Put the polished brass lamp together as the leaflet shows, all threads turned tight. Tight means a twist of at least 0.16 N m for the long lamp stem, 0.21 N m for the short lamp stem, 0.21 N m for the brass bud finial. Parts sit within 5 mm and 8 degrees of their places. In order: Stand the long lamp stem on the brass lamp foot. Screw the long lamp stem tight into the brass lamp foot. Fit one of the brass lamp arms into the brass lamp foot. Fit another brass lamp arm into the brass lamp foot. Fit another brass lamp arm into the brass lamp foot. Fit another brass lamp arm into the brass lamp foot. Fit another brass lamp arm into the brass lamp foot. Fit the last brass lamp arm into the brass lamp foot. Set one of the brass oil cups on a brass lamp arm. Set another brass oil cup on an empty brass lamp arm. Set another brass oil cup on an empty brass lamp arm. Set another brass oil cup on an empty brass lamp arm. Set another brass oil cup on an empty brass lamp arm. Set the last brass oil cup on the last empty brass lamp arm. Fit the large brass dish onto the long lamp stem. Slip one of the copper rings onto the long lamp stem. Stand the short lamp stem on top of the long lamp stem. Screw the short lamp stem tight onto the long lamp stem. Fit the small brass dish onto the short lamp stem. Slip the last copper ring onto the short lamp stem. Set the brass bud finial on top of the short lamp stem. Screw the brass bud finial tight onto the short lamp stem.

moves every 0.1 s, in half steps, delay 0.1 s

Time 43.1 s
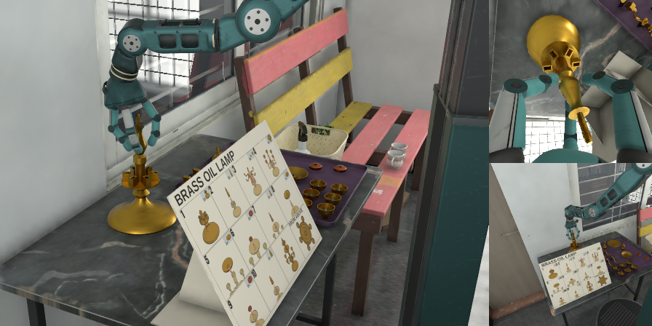C523 R446634578525596487586472459040t500472652i524514652m476514652e511561572

R500500502500510500500t500506497i491495496m509495496
R504500502500548498500t500510495i487492492m512493493
R504498502500592500500t500512495i486492493m513492493
R504498504500614500500t500512496m513492494
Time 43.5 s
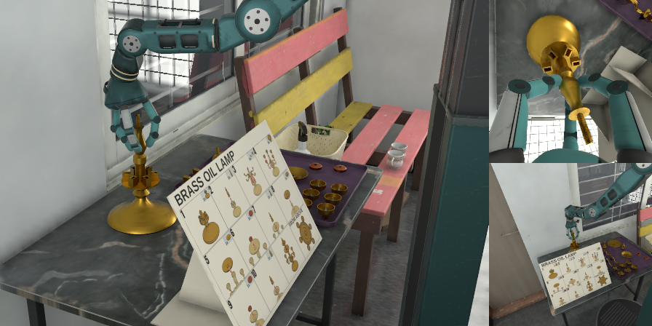C523 R446634578524596483579471446028t500476652i518511651m481511651e511560572

R506498504500618500500t500512495
R506498502502618498500
R506498500502620498500
R508498500500620498500
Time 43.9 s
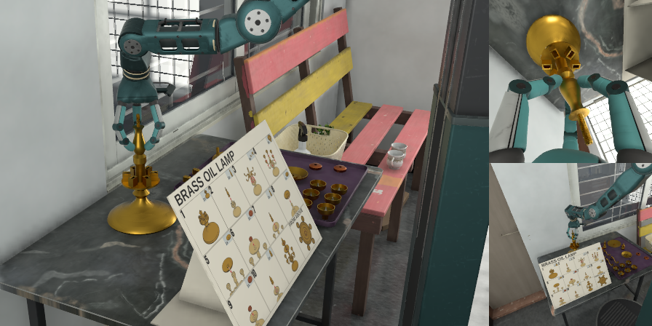C523 R447634578502596471510471405027t500477652i518510651m481511651e512561572

R508498498500618500500
R508498498500618498500
R506498496500620498500
R506498496498620498500
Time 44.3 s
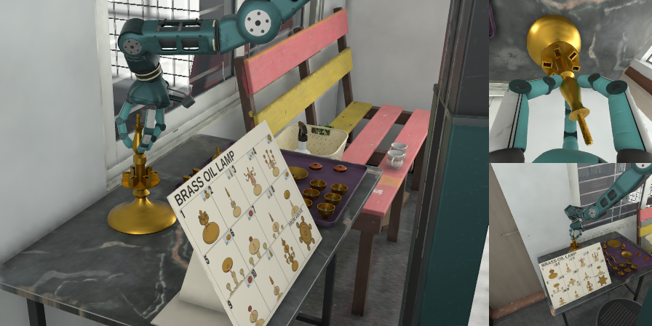C523 R447634578479596480432471432027t500477651i518510651m481511651e512561572

R506498496498618500500
R504498494498618500500i487492494m513491493
R504498494498618498500
R502498494498620498500
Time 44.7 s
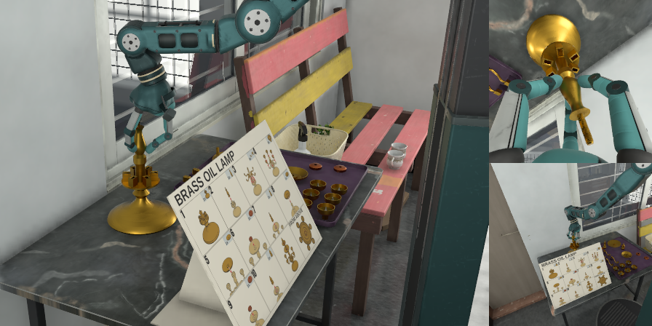C523 R447634578471596504405470510027t500477651i518511651m482511651e512561572

R502498494498620500500
R500498494498620502500
R500498496498620502500
R498498496498620502500
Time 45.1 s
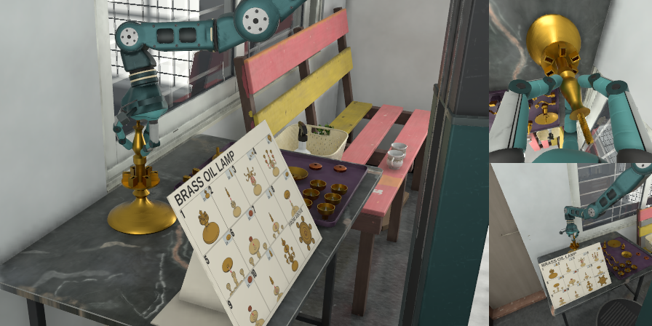C523 R447634578485595525448470580027t500477651i519511652m482511651e511560572

R498498496498620502500i486491493m512492494
R498498498498620502500i486491493m512492494
R498498500498620502500i486491493m512492494
R498498500498620502500i487491493m512492494
